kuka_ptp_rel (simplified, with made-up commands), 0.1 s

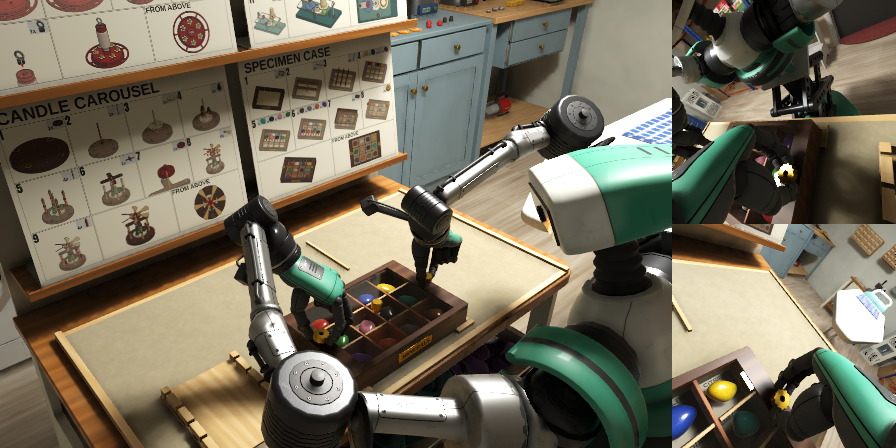R joints 150 9 -106 102 110 -108 152, 462 -10 71, 1 1 -100, 35 -94 0, 19, tips 14 29 124, 24 63 125, 6 63 125, -10 42 58, -21 41 53. L joints 130 56 -96 90 138 -109 -101, 484 241 71, 0 -1 -100, 81 59 -1, 19, tips 15 -30 124, 24 -64 125, 6 -65 125, -11 -43 56, -22 -42 51. Torso joints 82. Base. Camera -50 763 709, 60 -62 -50, -72 -70 1

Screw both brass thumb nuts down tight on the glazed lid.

R: PTP_REL {A1 -0.04, A2 -0.21, A3 -0.02, A4 -0.38, A5 0.36, A6 -0.17, A7 0.67}
R: GRIP(4.3)
L: PTP_REL {A1 -0.09, A2 -0.23, A3 0.09, A4 -0.07, A5 -0.10, A6 -0.48, A7 -0.53}
L: GRIP(4.5)
